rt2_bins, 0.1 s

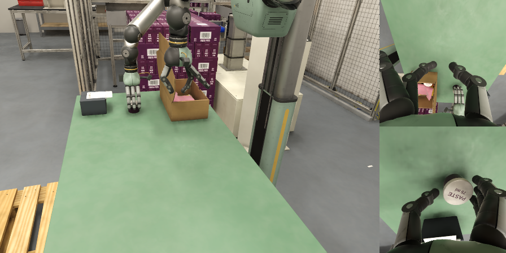R 612 -81 40, 0 6 -100, -1 100 6, 71, tips 0 -16 145, 23 65 146, 0 72 146, -23 66 147. L 474 296 240, -1 1 -100, 100 1 -1, 24, tips 0 22 145, 23 -103 129, 0 -20 147, -23 -102 129. Base. Camera 667 1181 587, -23 -85 -48, -97 24 4

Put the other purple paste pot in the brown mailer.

0 128 128 128 128 128 128 128 128 136 127 128 121 129 128 125 128 128 124 129 128 128 128 128 128 128 206 128 128 128 128 128 128 128 128 128 128 128 128 128 128 128
